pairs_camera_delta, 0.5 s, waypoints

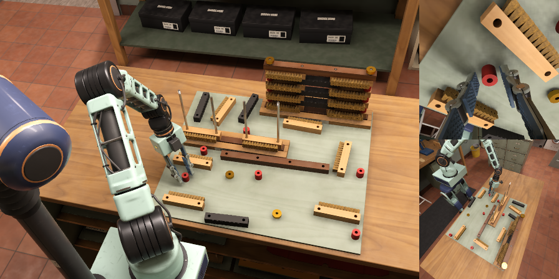R -88 115 1588, 30 77 57, 75 -56 36, 37. Base. Camera 2131, -11 -64 -76

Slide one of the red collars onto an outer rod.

position x=+0 y=+0 z=+0 grip=-37 | base forward=+0 left=+0 turn_left=+0.0
